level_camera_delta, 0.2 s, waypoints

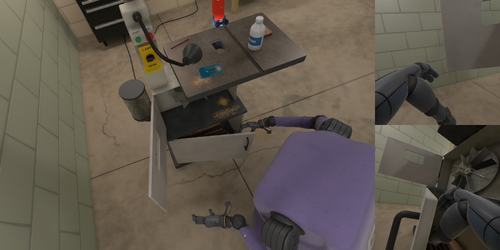R 248 1297 723, -64 68 -36, -77 -57 29, 52, tips 16 6 106, 26 74 107, 7 74 107. L -57 1194 187, -51 74 44, 85 35 40, 83, tips 17 11 104, 26 -92 107, 7 -92 107. Camera 1707, -10 84 53, 99 11 0

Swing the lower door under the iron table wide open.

R507499466501499500501t501500500i500500500m500500500 L500500500i500500500m500500500
